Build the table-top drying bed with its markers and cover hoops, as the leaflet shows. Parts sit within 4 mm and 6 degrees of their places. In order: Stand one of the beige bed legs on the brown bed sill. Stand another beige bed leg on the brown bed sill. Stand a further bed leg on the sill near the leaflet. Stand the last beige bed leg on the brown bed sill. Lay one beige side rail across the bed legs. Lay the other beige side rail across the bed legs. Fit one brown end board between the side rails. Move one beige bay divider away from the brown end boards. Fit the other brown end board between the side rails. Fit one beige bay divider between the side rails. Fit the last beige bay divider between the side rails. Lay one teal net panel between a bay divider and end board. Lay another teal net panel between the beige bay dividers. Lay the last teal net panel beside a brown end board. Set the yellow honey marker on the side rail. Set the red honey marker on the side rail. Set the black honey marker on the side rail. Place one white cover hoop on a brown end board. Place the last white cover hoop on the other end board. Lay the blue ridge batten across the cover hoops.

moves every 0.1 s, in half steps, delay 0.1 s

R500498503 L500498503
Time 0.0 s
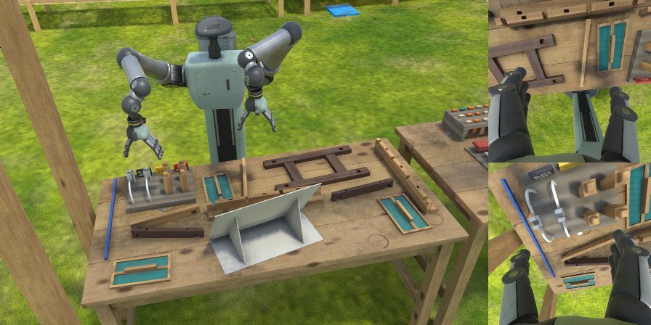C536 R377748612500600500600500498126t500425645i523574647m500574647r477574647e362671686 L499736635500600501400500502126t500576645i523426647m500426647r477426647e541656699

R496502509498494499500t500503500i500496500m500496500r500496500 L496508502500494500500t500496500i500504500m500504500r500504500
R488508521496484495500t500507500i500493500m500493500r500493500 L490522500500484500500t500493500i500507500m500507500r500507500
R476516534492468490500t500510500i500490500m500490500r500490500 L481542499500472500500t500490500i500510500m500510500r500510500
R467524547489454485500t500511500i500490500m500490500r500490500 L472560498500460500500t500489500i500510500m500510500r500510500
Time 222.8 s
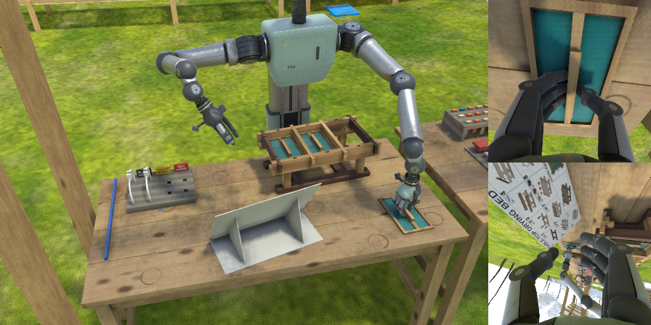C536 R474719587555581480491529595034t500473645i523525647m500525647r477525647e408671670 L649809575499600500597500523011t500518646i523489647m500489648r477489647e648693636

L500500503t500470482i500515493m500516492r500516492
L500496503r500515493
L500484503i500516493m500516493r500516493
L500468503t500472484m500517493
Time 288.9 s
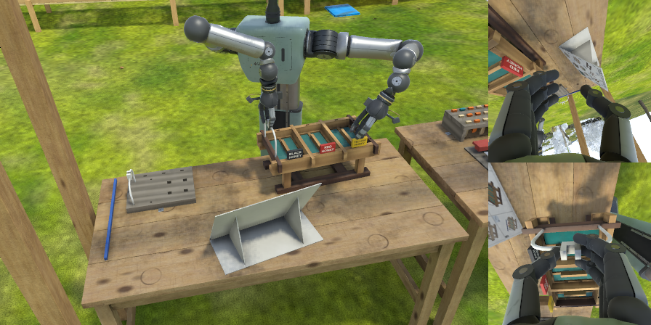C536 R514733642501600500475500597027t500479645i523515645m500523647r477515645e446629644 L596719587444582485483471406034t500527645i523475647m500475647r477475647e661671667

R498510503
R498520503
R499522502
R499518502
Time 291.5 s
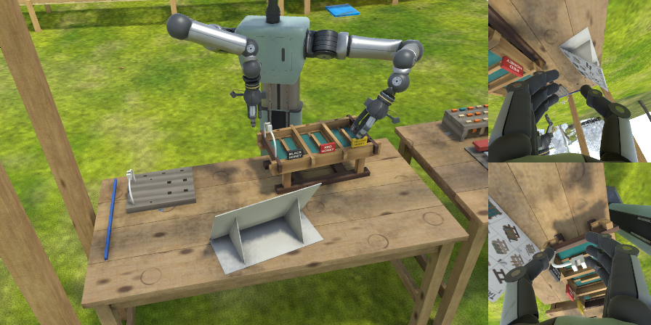C536 R494729639501600500515500599050t500466645i523533647m500534647r477533647e428628651 L596719587444582485483471406034t500527645i523475647m500475647r477475647e661671667

R383528489500568500500e409530549
R383530489500568500500
R383528486500568503500
R383530486500568503500
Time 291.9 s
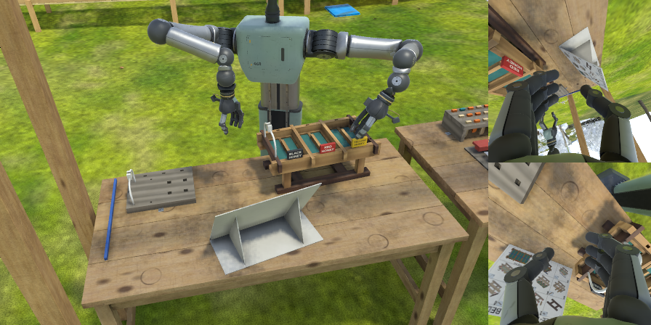C536 R468736636502600500562499578050t500465645i523533647m500534647r477533647e407635662 L596719587444582485483471406034t500527645i523475647m500475647r477475647e661671667

R384530484500568500500
R381528485500568500500e442534565
R383528486499568502500e453530560
R386528485499568502500e462528554
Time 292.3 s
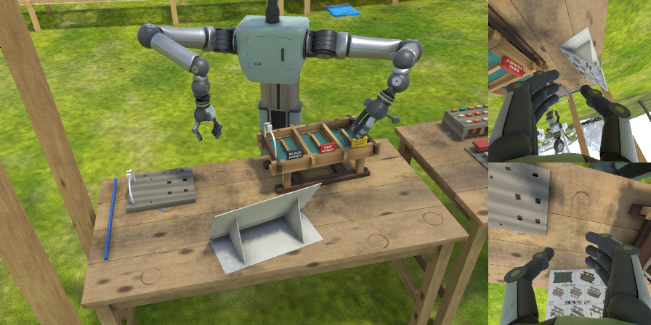C536 R442742632501600500593499537050t500465645i523533647m500534647r477533647e392644676 L595719587444582485483471406034t500527645i523475647m500475647r477475647e661671667

R386528485500566500500e469528547
R381530485500568500500e476526542
R383530486502568501500e480526532
R381528485500568503500e484530523
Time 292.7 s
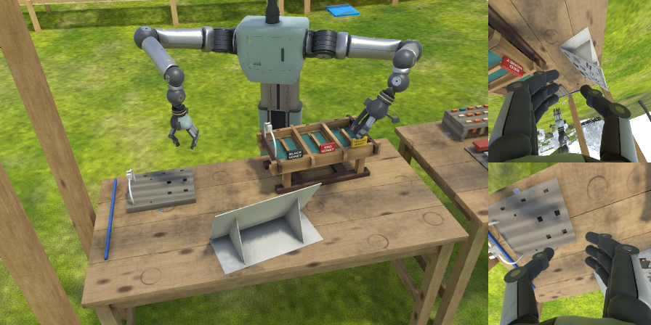C536 R417749628502600500599498486050t500465645i523533647m500533647r477533647e385650688 L596719587444582485483471406034t500527645i523475647m500475647r477475647e661672667

R384528484499568502500e490524515
R386530485499568502500
R386528485499566502500
R384528484499568502500
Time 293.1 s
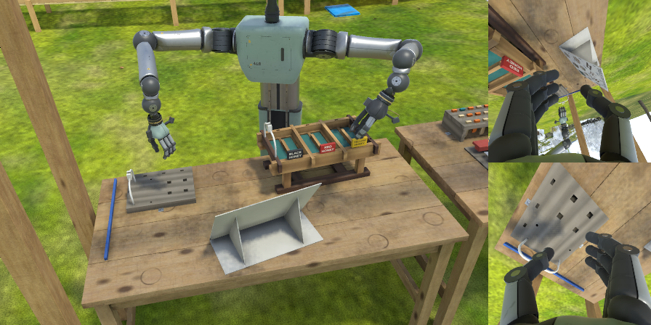C536 R391756625502600500579499439050t500465645i523533647m500533647r477533647e382655692 L595719587444582485483471406034t500527645i523475647m500475647r477475647e661671667

R382528483500568500500
R385528483502566501500
R398524485500560503500e516520457
R419518490499548502500e515516462
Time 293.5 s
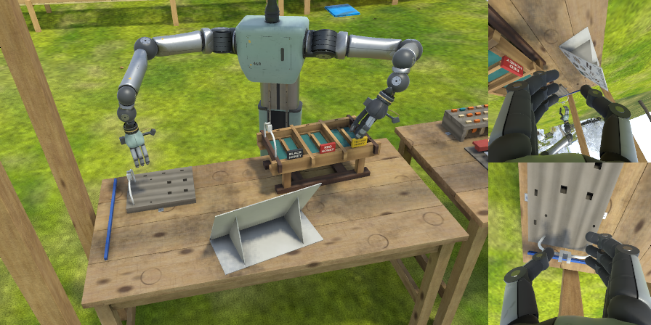C536 R366762621502600501540500408050t500465645i523533647m500533647r477533647e383661688 L595719587444582485483471406034t500527645i523475647m500475647r477475647e661671667

R441510493499534502500
R465506497499522502500
R486502500
R494500501499502502500
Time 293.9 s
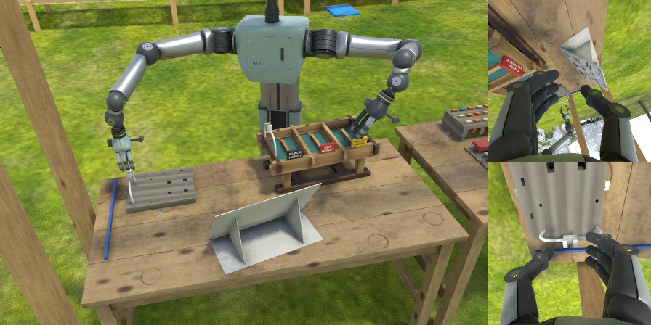C536 R355765620502600500518500402050t500465645i523533647m500533647r477533647e385664681 L595719587444582485483471406034t500527645i523475647m500475647r477475647e661671667

hold
hold
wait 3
R503498502
hold
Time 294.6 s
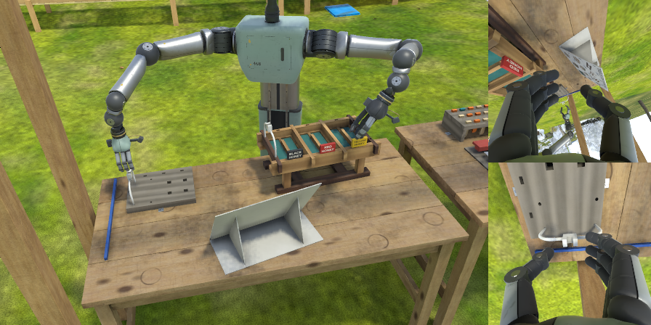C536 R355765619501600500518500402050t500465645i523533647m500533647r477533647e385665681 L595719587444582485483471406034t500527645i523475647m500475647r477475647e661671667

hold
hold
R495516504501500498500
R490534503
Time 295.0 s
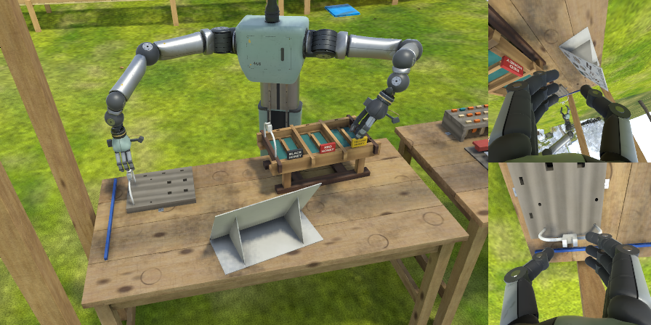C536 R355765619501600500518500402050t500465645i523533647m500533647r477533647e385664681 L595719587444582485483471406034t500527645i523475647m500475647r477475647e661671667

R492544501
R496544502t500502500i500498500m500498500r500498500e507540483
R499538502498500499500t500506500i500495500m500495500r500495500e508536489
R500528503t500509500i500491500m500492500r500491500
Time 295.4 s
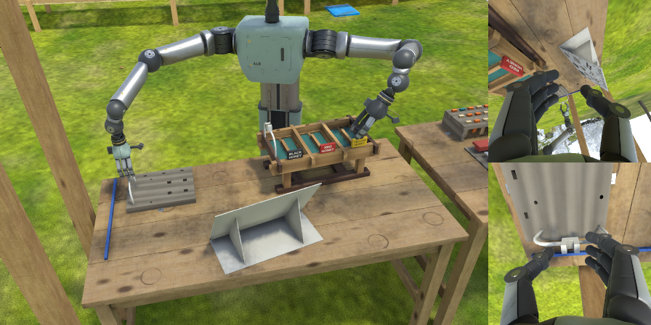C536 R353775619502600501518500402049t500466645i523532647m500533647r477532647e387671678 L595719587444582485483471406034t500527645i523475647m500475647r477475647e661671667

R500512503t500511500i500489500m500489500r500489500
Ri500489500m500489500r500489500
Rt500509498i500496499m500496499r500496499
Rt500518493i500492497m500492497r500492497
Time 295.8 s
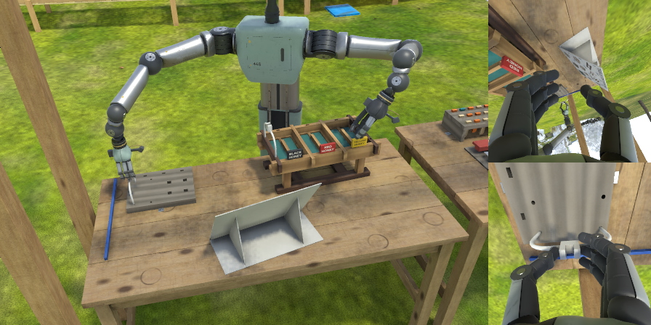C536 R353778619503600500518500402029t500476645i523521647m500523647r477521647e388674677 L595719587444582485483471406034t500527645i523475647m500475647r477475647e661672667

Rt500527487i500489495m500486495r500489495
Rt500523489m500484495
Rt500521491i500492498m500478494r500492498
Rt500517493m500475493
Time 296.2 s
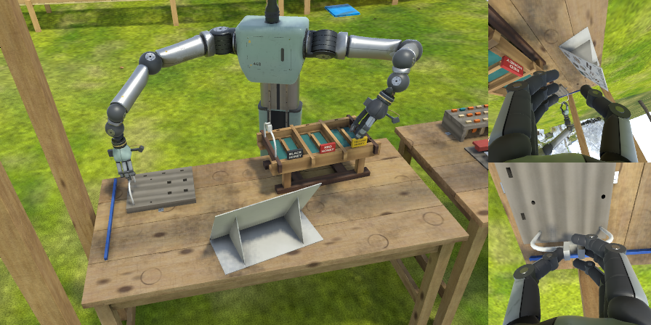C536 R353778619503600500518499402026t500484642i523511642m500528647r477511642e388674677 L595719587444582485483471406034t500527645i523475647m500475647r477475647e661672667

Rt500516494
Rt500514494m500477494
Rt500512496i500501501m500481496r500502501
Rt500509497i500503502m500483497r500503502
Rt500506498i500505502m500485497r500505502
R502488501t500505498i500505502m500486497r500505502
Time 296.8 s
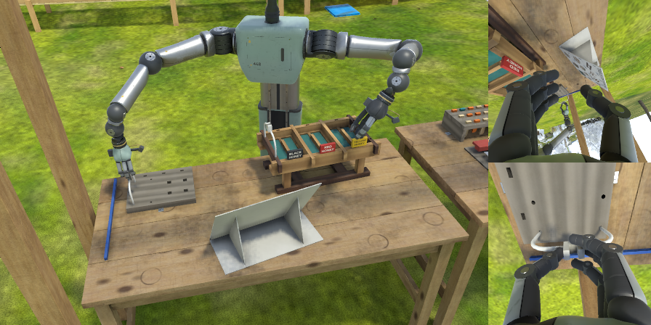C536 R353778619503600500518499402026t500483644i523509643m500528647r477509643e388673677 L595719587444582485483471406034t500527645i523475647m500475647r477475647e661672667

R502474501t500504498i500505501m500487497r500504501
R500462503t500503499m500488497r500503501
R502458504i500502501m500486497r500502501
R508450506502496501500t500507498m500485496
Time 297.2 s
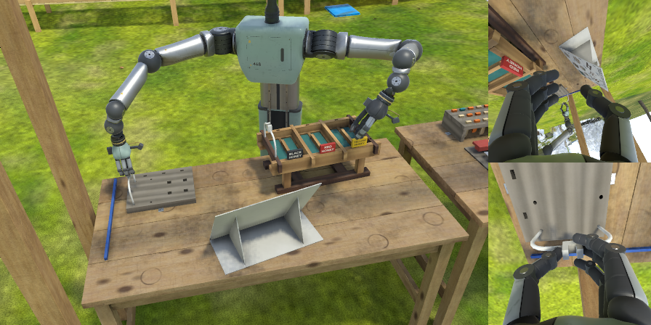C536 R353773619502600500518499402027t500481644i523514645m500526647r477514645e387671678 L595719587444582485483471406034t500527645i523475647m500475647r477475647e661672667

R517440504502488501500t500509497i500499500m500485496r500499500
R535424503500476500500i500498499
R552412502498466499500
R562400502498460499500t500508498i500499500m500486497e493444527
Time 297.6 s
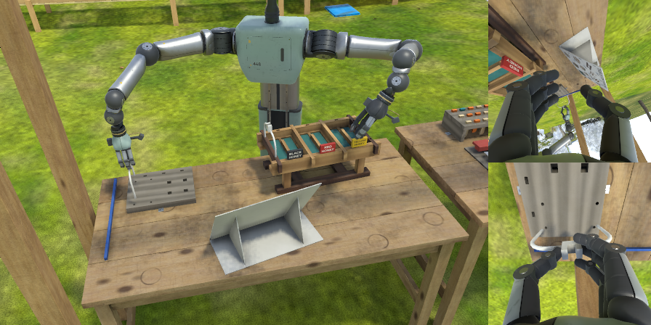C536 R357761619502600500527500404027t500480645i523514645m500525647r477514645e385664683 L595719587444582485483471406034t500527645i523475647m500475647r477475647e661672667

R564398503500458500500m500487497e500444517
R564398503501456498500t500507498i500501501e506440512
R564396503501456498500t500506498m500489497r500501500e513430509
R562398502500458500500t500505498i500502500m500490497r500502500e518426505
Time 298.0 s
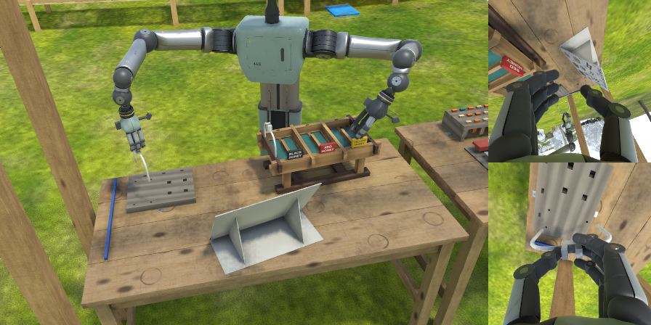C536 R371739619502600500556499417027t500480645i523514645m500525648r477514645e383651690 L595719587444582485483471406034t500527645i523475647m500475647r477475647e661672667

R559402503500460500500t500504498i500502500e522428503
R554414504501464498500t500504499m500491497e524434500
R544430504501470498500t500506498m500488496e526444498
R528452502500480500500t500509497i500498499m500487496r500498499e520460497
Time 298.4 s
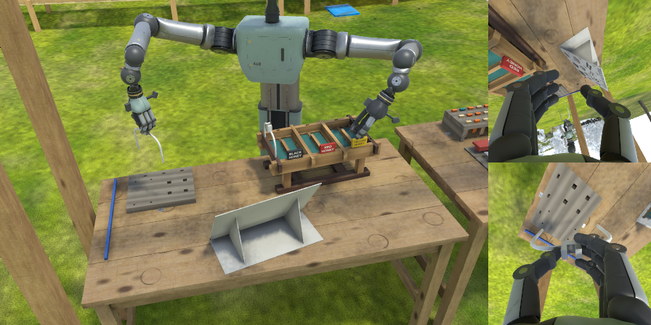C536 R383718620502600500578499437028t500479645i523516645m500525647r477515645e387636692 L595719587444582485483471406034t500527645i523475647m500475647r477475647e661671667

R516470502500488500500t500511496i500497499m500487496
Rt500512496m500486496
R500496503r500498500
hold
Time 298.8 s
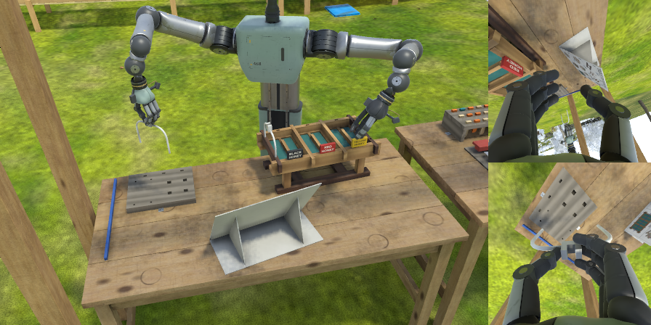C536 R388711619501600500584499446027t500480645i523514645m500524647r477514644e390630692 L596719587444582485483471406034t500527645i523475647m500475647r477475647e661671667

Rt500510497
Rt500509497m500488496r500500501
Rt500508498i500501501m500488497r500501501 B498503505
Rt500507498 B493509515
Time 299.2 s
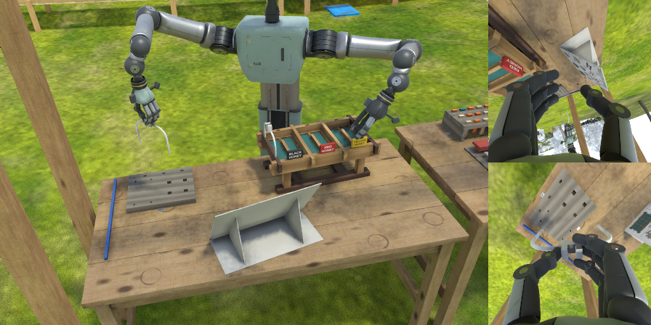C536 R388711619502600501584499446027t500480645i523513645m500525647r477513645e390630692 L596719587444582485483471406034t500527645i523475647m500475647r477475647e661671667

Rt500506498m500489497r500501500 B487517526
Rt500505498i500501500r500502500 B482524536
Rt500504499i500501500m500490497 B477530546
Rr500502500 B473534554
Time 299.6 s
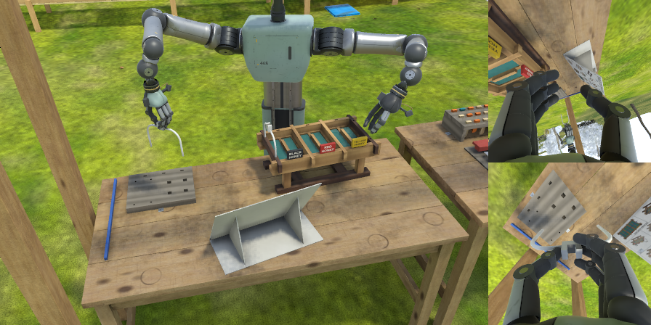C536 R406711612502600501589498454027t500480645i523514645m500525647r477514645e399630686 L616719598446582480492471405034t500527645i523475647m500475647r477475647e672672680

Rt500505499m500488497r500501500 B469538561
Rt500507498m500488497 B465542568
Rr500499500 B462545573
B460547576
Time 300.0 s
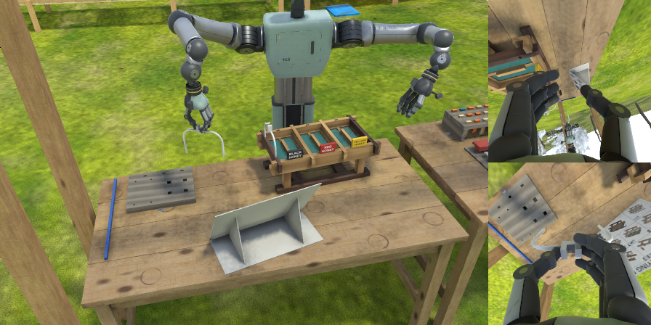C536 R450711601502600501596499472027t500479645i523515645m500524647r477515645e427630674 L658719627451582470510471405034t500527645i523475647m500475647r477475647e696671717

B459548579
B459549580
B460548579
B461547577
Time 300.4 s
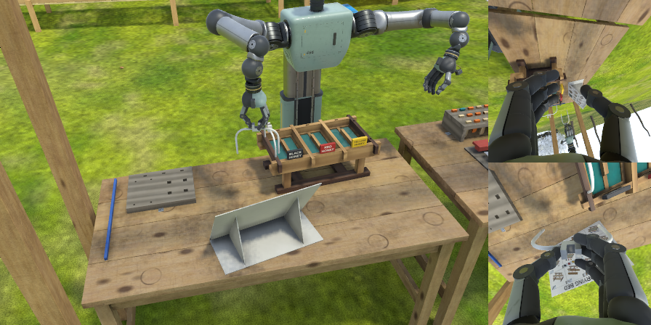C536 R505711600501600501600499495027t500479645i523515645m500524647r477515645e465630665 L702719675459582459533471410034t500527645i523475647m500475647r477475647e717672770

B463544571
B466542567
Rt500506498m500489497r500501500 B470537560
B473533554
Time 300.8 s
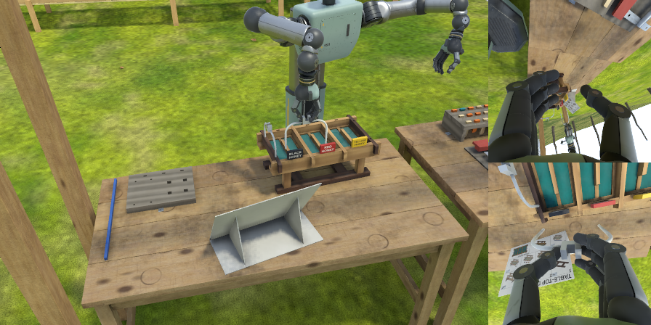C536 R554711610501600501599499516027t500479645i523515645m500524647r477515645e502630665 L729719725469581451551471419034t500527645i523475647m500475647r477475647e724671822

B478528544
Rt500507498 B483522535
B488516525
B493509514
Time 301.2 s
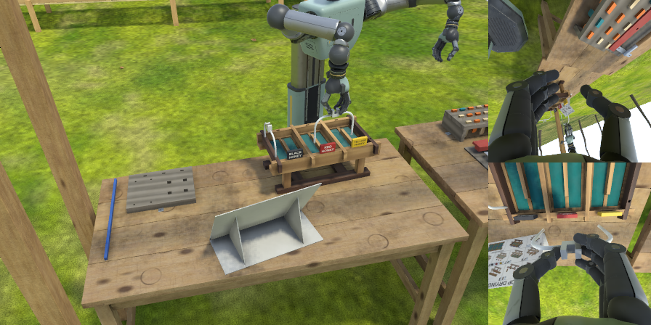C536 R581711621500600501596499529027t500479645i523515645m500524647r477515645e525630669 L741719757475581448561471426034t500527645i523475647m500475647r477475647e723671856

Rr500499500
hold
hold
hold
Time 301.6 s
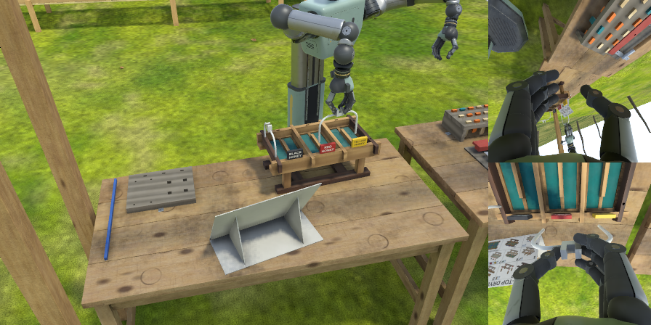C536 R583711622501600502595499530027t500479645i523515645m500524647r477515645e529630670 L741719760476582448562471427034t500527645i523475647m500475647r477475647e722671862

hold
hold
hold
hold
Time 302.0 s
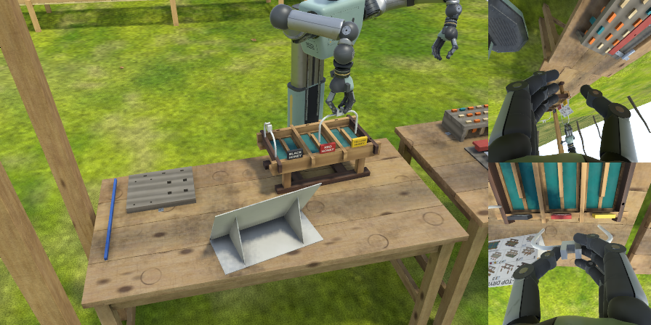C536 R584711622501600502595499530027t500479645i523515645m500524647r477515645e529630670 L741719761476582447562471427034t500527645i523475647m500475647r477475647e722671862

hold
R508500513500488500500
R521500529500474500500t500506498r500501500
R537500548498458499500
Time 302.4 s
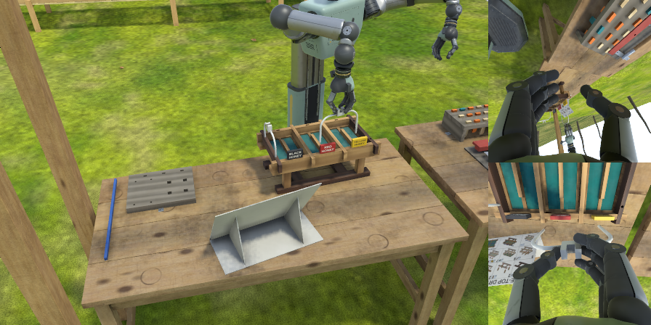C536 R585711624500600502593499536027t500479645i523515645m500524647r477515645e529630670 L741719761476582448562471427034t500527645i523475647m500475647r477475647e722671862

R548504563498446499500
R557504575500434500500t500507498
R563506581501428498500e532480500
R566506581501426498500m500488497r500499500e538478502
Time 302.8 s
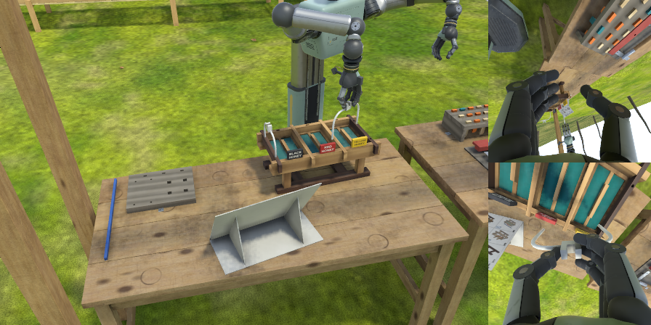C536 R596712638500600501570499572027t500479645i523515645m500524647r477515645e531629670 L741719761476582447562471427034t500527645i523475647m500475647r477475647e722671862

R566506583501424498500e543480501
R564506582501426498500e549482500
R564506579501426498500
R560510574501432498500
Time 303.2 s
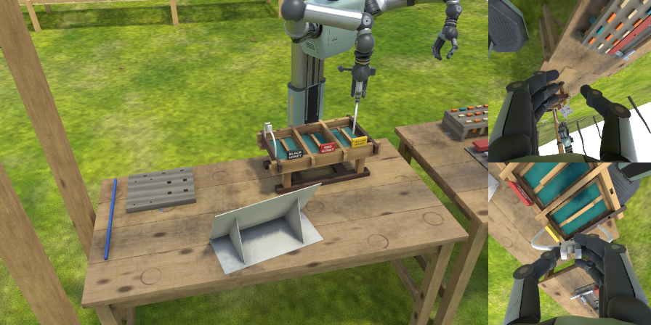C536 R611714655500600501520499598027t500479645i523515645m500524647r477515645e539624671 L741719761476582448562471427034t500527645i523475647m500475647r477475647e722671862

R554518570501438498500m500490497r500501500
R538538551501454498500
R523552531501470498500t500506498e539514490
R508548513m500489497
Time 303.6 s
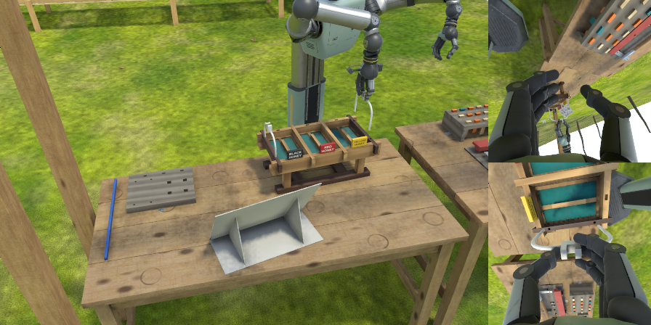C536 R622720669499600501479499598027t500479645i523515645m500524647r477515645e551623670 L742719761476582447562471427034t500527645i523475647m500475647r477475647e722671862

R499532504498496499500t500507498
R496516502
hold
hold
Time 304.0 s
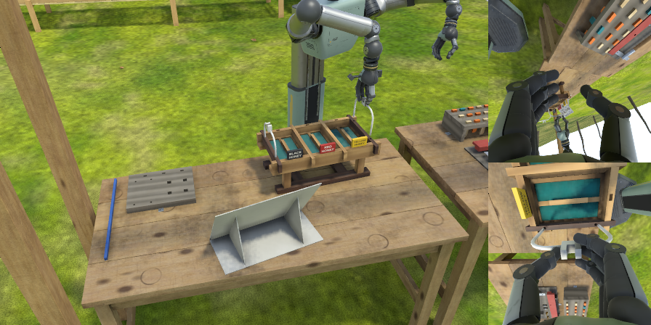C536 R623726670500600501475499597027t500479645i523515645m500524647r477515645e554625669 L741719761476582448562471427034t500527645i523475647m500475647r477475647e722671862

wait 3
R496498499
R496498499
R496498499
R496498499
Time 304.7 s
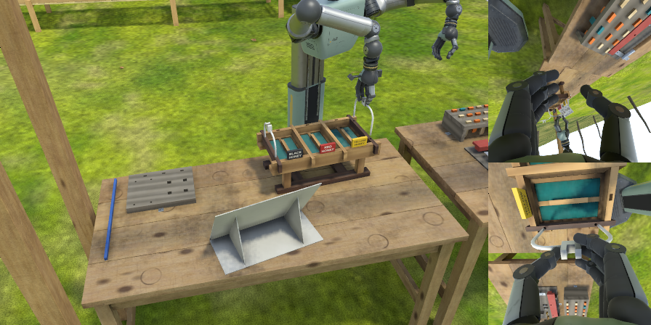C536 R623726669500600501475499597027t500479645i523515645m500524647r477515645e554625669 L741719761476582447562471427034t500527645i523475647m500475647r477475647e722671862

R496498499
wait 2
R497508500
R498516503498502499500
R498520503497502498500
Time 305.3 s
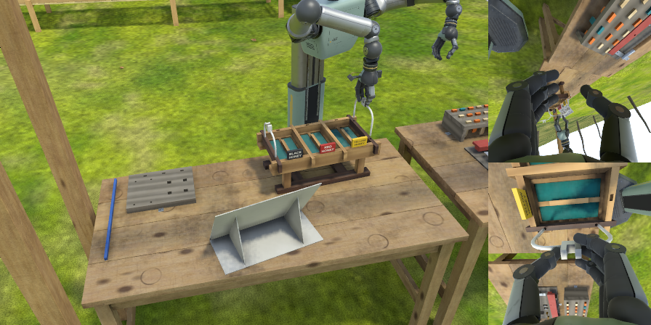C536 R623728669500600500476499597027t500479645i523515645m500524647r477515645e554626668 L741719761476582447562471427034t500527645i523475647m500475647r477475647e722671862

R497518500
R497514500
R497510500
R497510500
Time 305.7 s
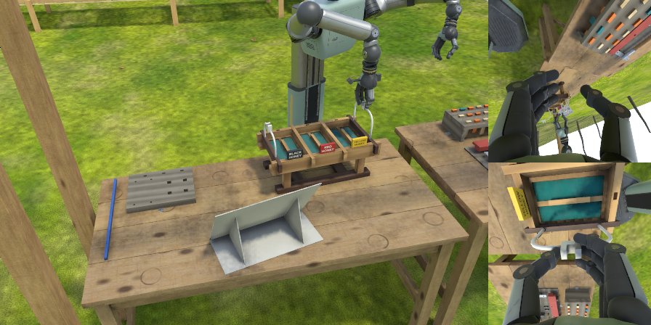C536 R623731669501600499476501597027t500479645i523515645m500524647r477515645e554628667 L741719761476582447562471427034t500527645i523475647m500475647r477475647e722671862

R497510500
hold
hold
hold
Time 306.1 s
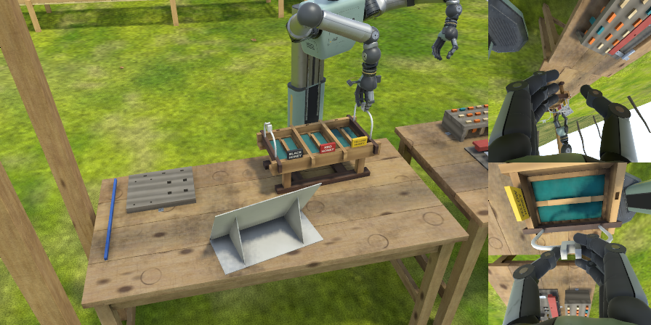C536 R623733669501600499476501597027t500479645i523515645m500524647r477515645e555629667 L741719761476582447562471427034t500527645i523475647m500475647r477475647e722671862

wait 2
R497510500
R497522500
R497524500e506526487
R497518500e504528488
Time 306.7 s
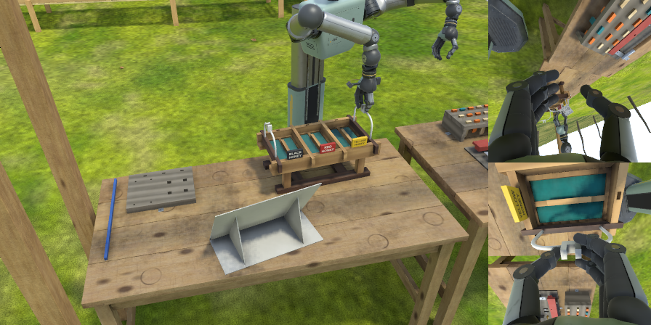C536 R623736669501600499476501597027t500479645i523515645m500524647r477515645e556630666 L741719761476582447562471427034t500527645i523475647m500475647r477475647e722671862

R494510501e503518492
hold
hold
hold
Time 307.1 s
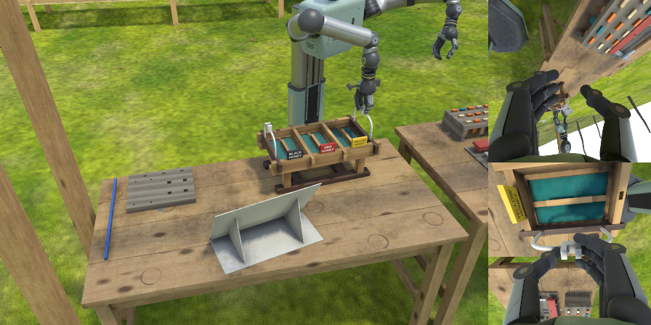C536 R623738669501600499476501597027t500479645i523515645m500524647r477515645e555634664 L741719761476582447562471427034t500527645i523475647m500475647r477475647e722671862

hold
R497500500t500503499m500494499
Rt500499500m500499500
R497498500i500501500m500501500r500501500
Rt500499500
Rt500499500i500502500m500501500r500502500
Rt500499500i500502500m500501500r500502500
Rt500495499i500506500m500505499r500506500
Rt500493500i500510501m500507500r500510501
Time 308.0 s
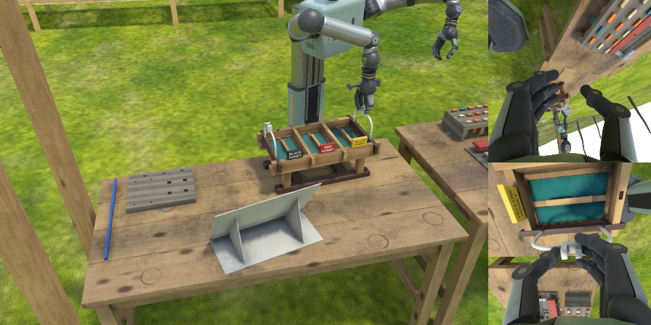C536 R623738669501600499476501597032t500477645i523517645m500527647r477517645e556634664 L741719761476582447562471427034t500527645i523475647m500475647r477475647e722671862

Ri500509501m500505500
R498500503t500496500i500507501m500501500r500506501
Rm500498500
R497500500m500497499r500502500
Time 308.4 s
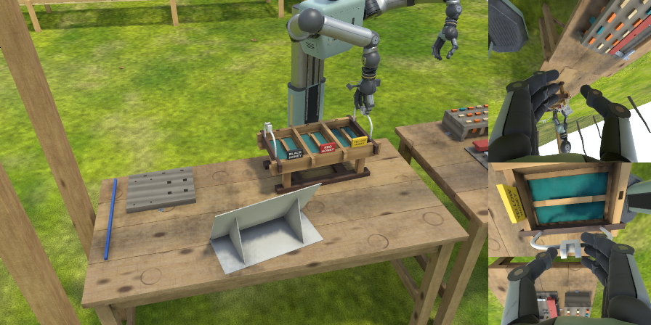C536 R623738670501600499476501597043t500471645i523527646m500531647r477526646e556634664 L741719761476582447562471427034t500527645i523475647m500475647r477475647e722671862

Rm500497500
hold
R497488500m500499500
R497470500
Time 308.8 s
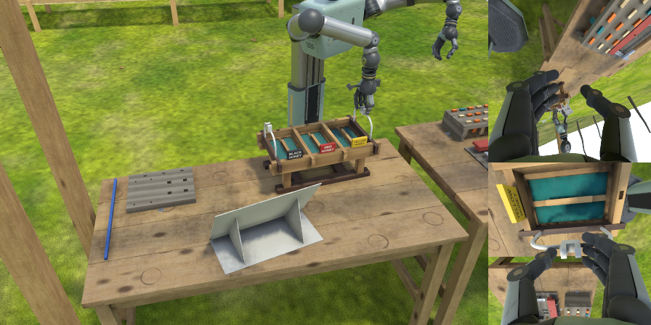C536 R623738670501600499476501597041t500470645i523528647m500529647r477528646e556634664 L741719761476582447562471427034t500527645i523475647m500475647r477475647e722671862

R493458500t500504500i500497500m500496500r500497500
R487454498500502500500t500505500i500495500m500495500r500495500
R468464487500510500500t500502500i500499500m500499500r500499500
R439482472500520500500t500508498i500496499m500496499r500497499
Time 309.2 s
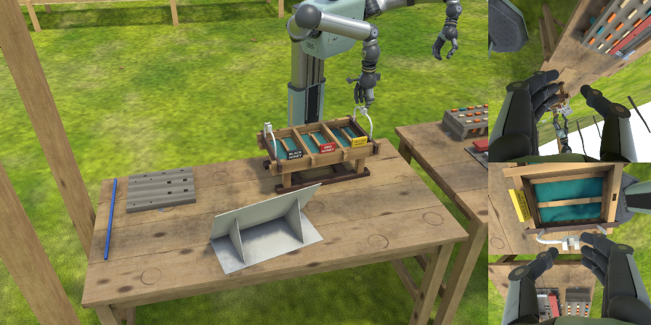C536 R622729669501600499478501597034t500473645i523525647m500525647r477525646e553630666 L741719761476582447562471427034t500527645i523475647m500475647r477475647e722671862

R414496459500528500500t500502500i500499500m500498500r500499500e419512504
R394502450500536500500t500504499i500498500m500498500r500498500e401520509
R393502451500536500500t500509497i500495499m500495499r500495499e400526513
R402502458500532500500t500499500i500499500m500499500r500499500e414528515
